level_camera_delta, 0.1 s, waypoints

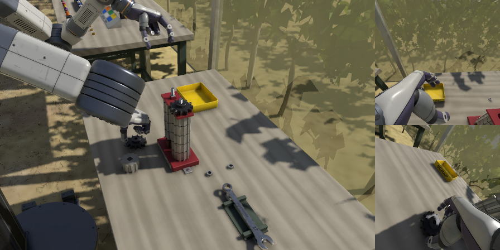R -165 647 779, 0 100 0, 69 0 72, 47, tips 15 4 125, 15 90 125, 6 43 74, -10 41 63, -22 40 57. L -88 386 961, 35 82 -45, -78 0 -62, 72, tips 15 -3 124, 24 -90 125, 6 -90 125, -10 -40 66, -21 -39 60. Base. Camera 677, 1 61 79, 100 -1 0

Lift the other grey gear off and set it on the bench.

R507425496500500500499t500501500i500499500m500500500r500500501l500500502 L500500499t500500500i499500500m500501500r500500498l500500500 B500500500
